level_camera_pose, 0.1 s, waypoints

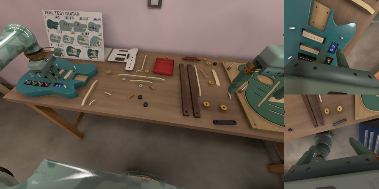R 317 239 198, 0 100 0, 98 0 -17, 110. L -456 407 433, 0 100 0, 1 0 -100, 32. Base. Head 10 52. Camera 1360, 0 79 62, 100 0 0
R579560300500600500598500483110 L386602358500600500501500400032 B500500500 E500500

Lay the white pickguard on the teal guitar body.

L394599363500600500546500411032
